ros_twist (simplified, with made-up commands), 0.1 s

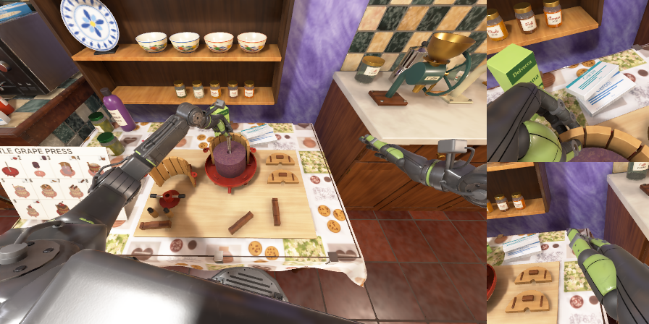R 460 -241 285, 7 67 -74, 99 -10 1, 28, tips 55 104 74, 26 141 100, 5 154 102, -18 145 97, -40 123 85. L 625 196 169, 3 -51 -86, -98 -19 8, 6, tips 16 -36 124, 24 -57 125, 5 -58 124, -10 -43 56, -22 -42 51. Base. Camera 97 16 674, 61 14 -78, 22 -98 0

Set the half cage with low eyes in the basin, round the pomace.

right_twist: {linear: {x: 0.000, y: 0.000, z: 0.000}, angular: {x: 0.00, y: 0.00, z: 0.00}}
right_gripper: {position: 0.028}
right_thumb: {thumb_x: 0.000, thumb_y: 0.000, thumb_z: 0.000}
right_index: {index_x: 0.000, index_y: 0.000, index_z: 0.000}
right_middle: {middle_x: 0.000, middle_y: 0.000, middle_z: 0.000}
right_ring: {ring_x: 0.000, ring_y: 0.000, ring_z: 0.000}
right_little: {little_x: 0.000, little_y: 0.000, little_z: 0.000}
left_twist: {linear: {x: -0.004, y: 0.000, z: -0.025}, angular: {x: 0.00, y: 0.00, z: 0.00}}
left_gripper: {position: 0.000}
left_thumb: {thumb_x: 0.000, thumb_y: 0.000, thumb_z: 0.000}
left_index: {index_x: 0.000, index_y: 0.000, index_z: 0.000}
left_middle: {middle_x: 0.000, middle_y: 0.000, middle_z: 0.000}
left_ring: {ring_x: 0.000, ring_y: 0.000, ring_z: 0.000}
left_little: {little_x: 0.000, little_y: 0.000, little_z: 0.000}
cmd_vel: {linear: {x: 0.000, y: 0.000}, angular: {z: 0.00}}
